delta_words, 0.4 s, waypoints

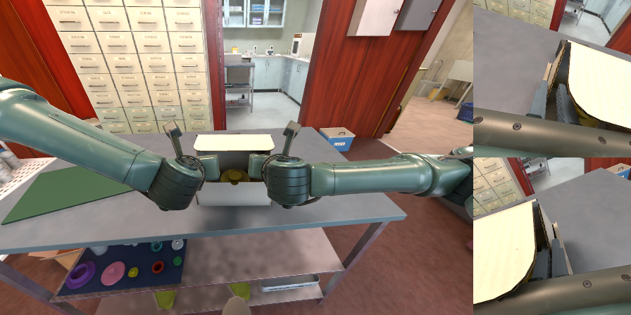R 86 272 385, 4 45 89, 100 5 -7, 3. L -98 268 371, -5 45 89, 99 -6 9, 16. Base. Head 0 34. Camera 407, 0 57 83, 100 0 0

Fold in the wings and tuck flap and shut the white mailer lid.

R down 2 away 1 tipnear 1 open 2 L left 36 up 24 near 30 tipnear 3 cw 7 tipleft 4 close 1
